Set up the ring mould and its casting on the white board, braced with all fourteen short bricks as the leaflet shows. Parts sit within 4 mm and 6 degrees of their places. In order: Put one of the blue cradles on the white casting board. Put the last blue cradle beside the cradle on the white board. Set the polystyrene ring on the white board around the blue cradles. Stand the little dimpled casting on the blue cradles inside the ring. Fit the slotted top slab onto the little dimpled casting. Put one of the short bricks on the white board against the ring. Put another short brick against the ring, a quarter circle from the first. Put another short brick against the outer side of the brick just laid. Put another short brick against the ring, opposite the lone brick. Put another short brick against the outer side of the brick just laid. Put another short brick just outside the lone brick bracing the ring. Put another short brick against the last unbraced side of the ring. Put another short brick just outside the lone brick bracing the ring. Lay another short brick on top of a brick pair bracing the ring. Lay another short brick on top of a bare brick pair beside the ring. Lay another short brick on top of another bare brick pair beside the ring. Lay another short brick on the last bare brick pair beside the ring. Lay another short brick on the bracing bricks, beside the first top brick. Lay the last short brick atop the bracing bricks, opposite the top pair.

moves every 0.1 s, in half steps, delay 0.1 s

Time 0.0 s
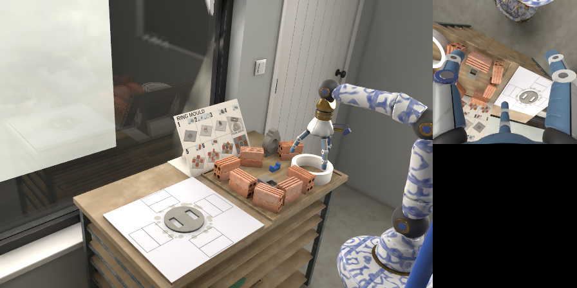C528 R602667559500600500424499435142t500418647i571541647m429541647e666610510

hold
R500496500
R500486500e500486500
R500472500e500470500
R500458500e500458500
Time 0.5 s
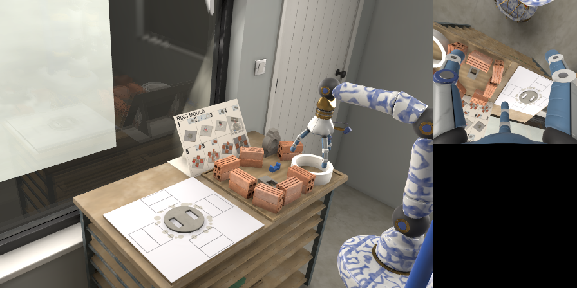C528 R602665559500600500424499435142t500418647i571541647m429541647e666609509

R500448500e500456500
R500448500e500456500
R500452500e500458500
R500456500e500458500
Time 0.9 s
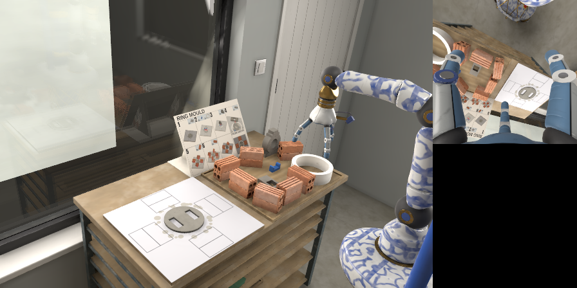C528 R602655559499600500424499435142t500418647i571541647m429541647e666600510

R500458500e500458500
R500460500e500458500
R500458500e500458500
R500456500e500458500
